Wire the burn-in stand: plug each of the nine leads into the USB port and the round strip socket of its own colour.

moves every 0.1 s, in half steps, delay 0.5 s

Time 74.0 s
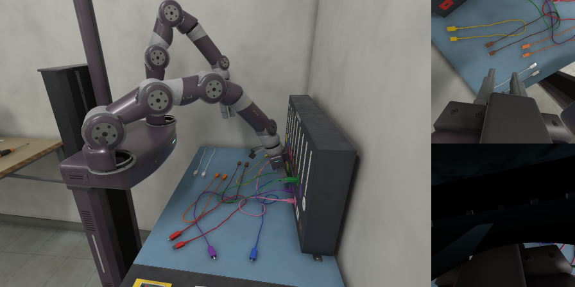C523 R564628449536593494483500401015e494529431 L513577506515597480420500440030e458474501

hold
R496498497500500500511
hold
hold
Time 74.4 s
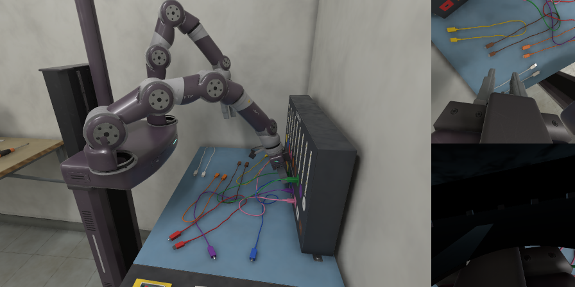C523 R564628449536593494483500401015e494529431 L513578506514597480420500440030e458474500

R498498500
R494490501 L500506500500500500497
R484474501500498500500 L504522501500498500500
R470456495502492502500 L508530501500490502500
R455440480501480504500 L510526502499476504500
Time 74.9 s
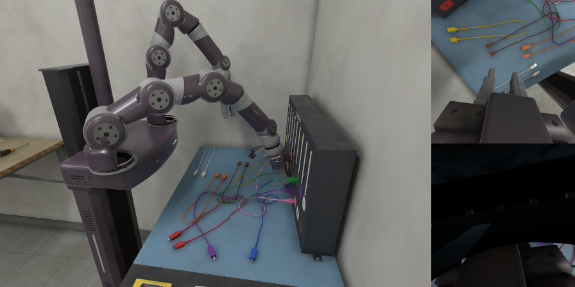C523 R564628448536593494483500401026e493529431 L513578506515597480420500440030e458474500

R442438459499474506500 L510520500499468506500
R434450439499470506500 L510520500499464506500
R429458429501468506500 L514520502499462504500
R428460424499468508500 L516522503499462506500
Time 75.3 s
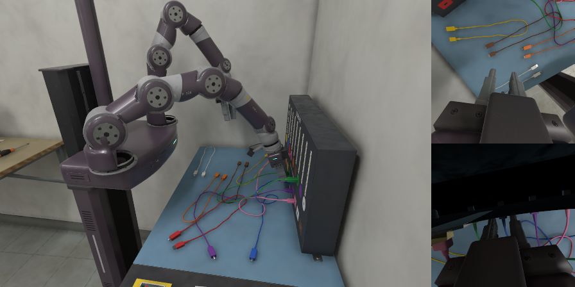C523 R561624449536593495485500401026e492526431 L514581506514597480421499438027e460474501

R430458427499468508500 L516522503501464506500
R427458428499468508500 L514522502503464505500
R427458428499468506500 L510522502503464505500
R427458428497470506500 L508524501503464507500
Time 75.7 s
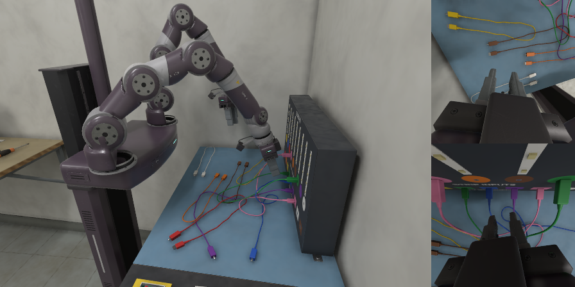C523 R549612439534594502505500400026e486508424 L517587507514598483439495421027e466477503

R428458426497470508500 L506524501503462505500
R428458424497468508500 L506526501504462501500
R426458424497472506500 L506526501506462499500
R428460426497484504500e441462467 L504526499506464499500e511506496
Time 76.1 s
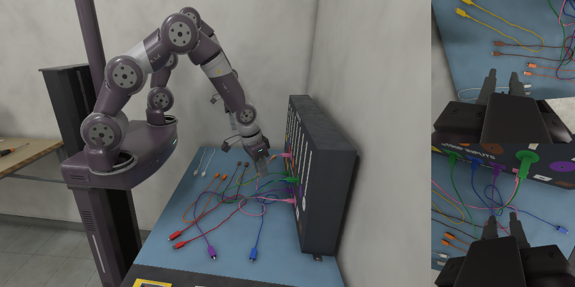C523 R534603423528596509529500404026e476494411 L521592508513598488464494407027e473479504

R428460424 L502528498507464497500
R430462423 L502528498507462497500
R435464421498498502500 L500526498505462497500
R437466418 L500526500507464497500
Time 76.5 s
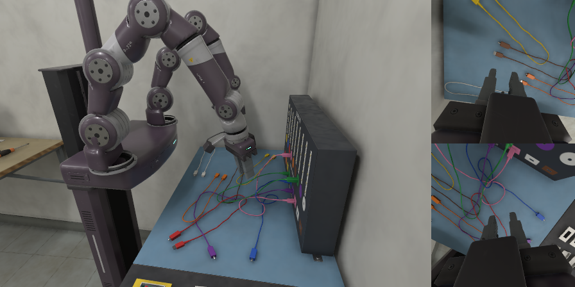C523 R519593407522597513550500413026e463484401 L523598508512599495492496400027e479482503

R443472419 L500526498507464497500e524520488
R453478424 L498526498507462495500e517520487
R463482433 L500528500508462491500
R473488444 L500526500506464489500
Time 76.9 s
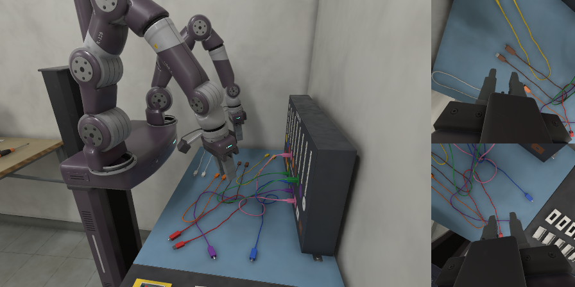C523 R504585390521597514554500416026e449477395 L524605508514599504520501402027e483486501

R479490460 L498526500506464489500
R484494475 L498526502506464491500
R493496484 L498526502506462491500
R497498493 L498526500506464491500
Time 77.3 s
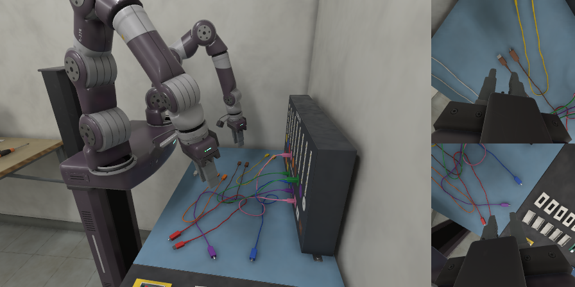C523 R492579372521597514555500416026e438475392 L524612508515598515550506413027e488493498

L498528500506464491500
L498528500504464491500
R498498502 L498524502503466492500
L498522502503470494500
